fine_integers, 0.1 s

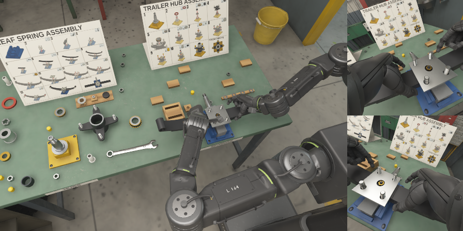R 394 178 102, -1 42 -91, 100 0 -1, 45, tips 13 0 105, 13 78 105, 5 37 62, -8 34 55, -18 33 50. L 394 306 102, -1 -42 -91, -100 0 1, 45, tips 13 0 104, 13 -79 106, 6 -37 62, -8 -34 55, -18 -33 50. Base. Camera -19 593 988, 45 -17 -88, -30 -95 3
39414,17774,10224,-19746,-19748,-4232,4481,1284,14,10482,1268,7834,10537,537,3675,6245,-811,3392,5524,-1821,3289,5000,39445,30554,10224,19814,-19736,4304,4506,1283,4,10440,1270,-7870,10553,561,-3653,6199,-797,-3358,5510,-1768,-3319,4969,0,0,0

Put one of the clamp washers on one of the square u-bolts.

39412,17773,10753,-19747,-19748,-4230,4475,1279,25,10484,1272,7854,10535,538,3677,6256,-812,3392,5531,-1807,3290,5010,39455,30537,10217,19814,-19731,4306,4476,1278,-7,10442,1274,-7890,10551,561,-3638,6128,-810,-3364,5438,-1751,-3320,4976,-2,-1,0
